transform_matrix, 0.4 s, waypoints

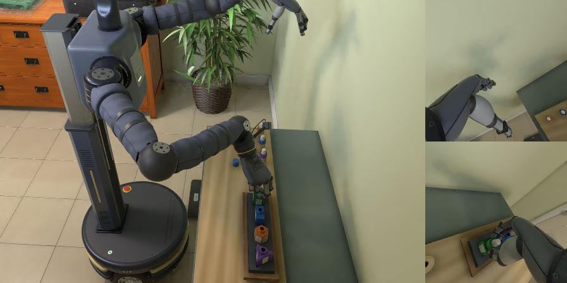R 541 -343 107, 1 1 -100, 59 -81 0, 20, tips 15 29 124, 24 65 125, 6 63 125, -10 42 56, -22 42 51. L 625 76 450, 0 0 -100, -100 0 0, 96, tips 15 12 123, 21 -106 124, 4 -106 125, -13 -107 122, -28 -104 102. Base. Camera 399 -1105 985, -1 75 -66, 100 3 2
right matrix: 0.807 0.591 0.014 0.541 0.591 -0.807 0.007 -0.343 0.015 0.003 -1.000 0.107; gripper: 0.020; thumb: 0.015 0.029 0.124; index: 0.024 0.065 0.125; middle: 0.006 0.063 0.125; ring: -0.010 0.042 0.056; little: -0.022 0.042 0.051
left matrix: 0.001 -1.000 0.000 0.625 -1.000 -0.001 0.001 0.076 -0.001 0.000 -1.000 0.450; gripper: 0.096; thumb: 0.015 0.012 0.123; index: 0.021 -0.106 0.124; middle: 0.004 -0.106 0.125; ring: -0.013 -0.107 0.122; little: -0.028 -0.104 0.102
base: 0.000 0.000 0.000

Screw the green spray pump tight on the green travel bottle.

right matrix: 0.995 -0.096 0.006 0.541 -0.096 -0.995 0.003 -0.343 0.006 -0.003 -1.000 0.107; gripper: 0.005; thumb: 0.017 0.041 0.121; index: 0.023 0.058 0.123; middle: 0.006 0.059 0.123; ring: -0.011 0.043 0.056
left matrix: 0.001 -1.000 0.000 0.625 -1.000 -0.001 0.000 0.076 0.000 0.000 -1.000 0.450
base: 0.000 0.000 -0.001
